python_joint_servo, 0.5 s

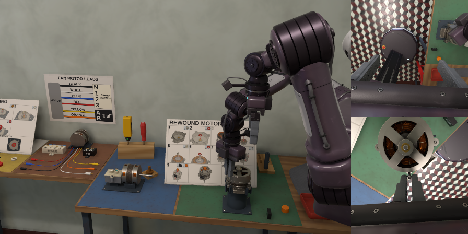R joints 114 28 -119 103 -69 16 90, 474 -120 978, 0 0 -100, -95 30 0, 8. L joints 163 16 -117 114 -55 62 -145, 343 21 1227, 0 0 -100, 41 -91 0, 110. Torso joints 754. Base. Camera 20 895 1606, 54 -77 -35, -82 -57 0
right.servo_j([1.981, 0.492, -2.075, 1.795, -1.198, 0.281, 1.569])
right.gripper.move(0.008)
left.servo_j([2.841, 0.284, -2.034, 1.985, -0.962, 1.079, -2.535])
left.gripper.move(0.110)
torso.move(0.754)
base.move(0.000, 0.000, 0.000)

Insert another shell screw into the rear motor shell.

right.servo_j([1.978, 0.480, -2.096, 1.789, -1.175, 0.277, 1.574])
right.gripper.move(0.005)
left.servo_j([2.843, 0.283, -2.034, 1.983, -0.963, 1.082, -2.537])
torso.move(0.753)
